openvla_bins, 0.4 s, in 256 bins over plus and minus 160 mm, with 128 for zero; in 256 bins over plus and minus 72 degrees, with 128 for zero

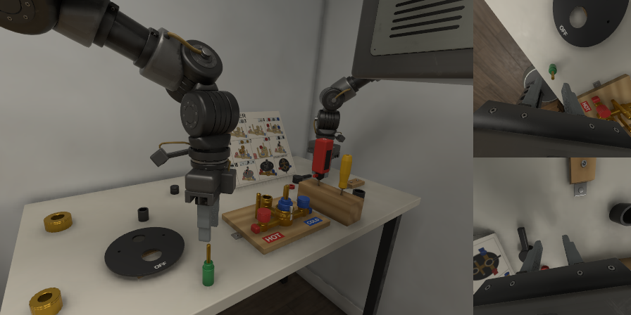R 329 59 997, -4 96 29, 64 25 -73, 40. L -51 128 467, -4 96 29, 19 -27 94, 40. Base. Camera 386, 4 -96 -29

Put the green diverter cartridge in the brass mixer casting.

128 128 128 128 128 128 93 128 131 128 128 128 129 92 128 128 128
